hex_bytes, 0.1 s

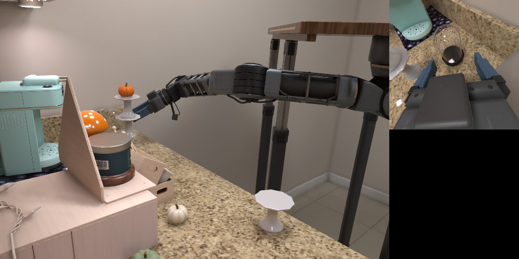R -228 307 1132, -86 50 -11, -12 1 99, 94. Camera 420, 1 31 95, 100 -2 0

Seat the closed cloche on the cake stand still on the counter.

81E7E289880E80B803000
